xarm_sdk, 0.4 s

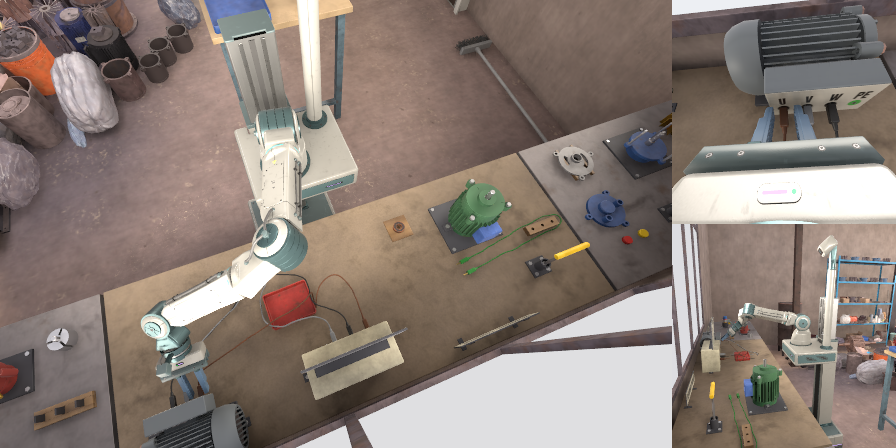R 625 -417 86, 77 0 -64, 0 -100 1, 28. Base. Camera 689 -76 1044, -37 16 -92, 35 94 2
arm.set_servo_cartesian([625.0, -417.0, 85.6, 179.3, -50.2, 0.7])
arm.set_gripper_position(215)
base.move(0.0, 0.0, 0.0)

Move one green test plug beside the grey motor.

arm.set_servo_cartesian([620.2, -415.5, 91.4, 179.3, -50.2, 1.7])
base.move(-0.2, 0.0, 0.0)
